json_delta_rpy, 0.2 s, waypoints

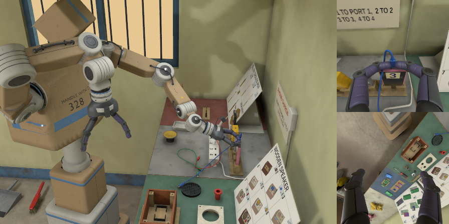R 342 -261 1251, 0 0 -100, 64 77 0, 126, tips 0 -74 146, 0 74 147. L 675 326 961, 90 25 -37, 27 -96 1, 7, tips 0 12 130, 0 -11 130. Base. Camera 858 -1057 1854, -32 82 -48, 93 36 -1

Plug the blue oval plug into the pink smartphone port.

{"right": {"position": {"x": 0.4, "y": 0.1, "z": 0.0}, "rotation": {"roll": -0.1, "pitch": 0.0, "yaw": 0.0}, "index": {"index_x": 0.0, "index_y": -0.1, "index_z": 0.0}}, "left": {"position": {"x": -1.8, "y": -0.2, "z": -3.6}, "rotation": {"roll": 0.3, "pitch": 0.4, "yaw": -0.3}, "grip": 0.00, "thumb": {"thumb_x": 0.0, "thumb_y": -14.3, "thumb_z": -8.6}, "index": {"index_x": 0.0, "index_y": 23.1, "index_z": -16.0}}, "base": {"forward": 0.1, "left": 0.0, "turn_left": 0.0}}
